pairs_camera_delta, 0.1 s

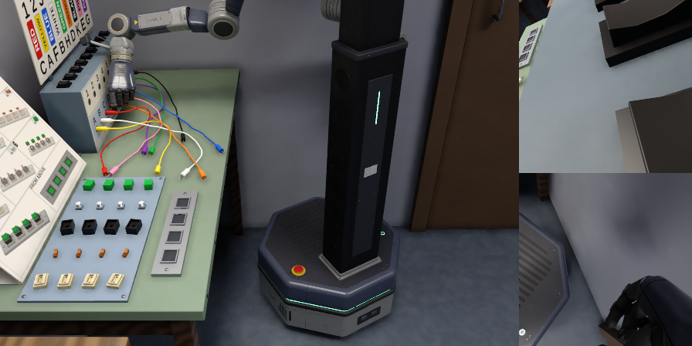R 420 -227 1724, 27 95 14, -39 -2 92, 9, tips 18 30 107, 18 65 108, 6 43 74, -10 40 66, -21 39 60. L -432 -194 1503, -19 79 59, -20 -62 76, 0, tips 13 -35 106, 18 -57 108, 6 -45 63, -10 -43 56, -22 -42 51. Base. Camera 1531, -4 -81 -58

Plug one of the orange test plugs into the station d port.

R: position x=-1 y=+0 z=+0 rotation rx=+0.1 ry=+0.0 rz=+0.0 grip=+1 thumb thumb_x=+0 thumb_y=-1 thumb_z=+0 index index_x=+0 index_y=+0 index_z=+0 middle middle_x=+0 middle_y=+0 middle_z=+0 ring ring_x=+0 ring_y=+0 ring_z=+0 little little_x=+0 little_y=+0 little_z=+0 | L: position x=+1 y=+1 z=+2 rotation rx=+0.1 ry=+0.2 rz=-0.2 grip=+3 thumb thumb_x=+0 thumb_y=+3 thumb_z=+0 index index_x=+0 index_y=-2 index_z=+0 middle middle_x=+0 middle_y=+0 middle_z=+0 ring ring_x=+0 ring_y=+0 ring_z=+0 little little_x=+1 little_y=+0 little_z=+0 | base forward=+0 left=+0 turn_left=+0.0
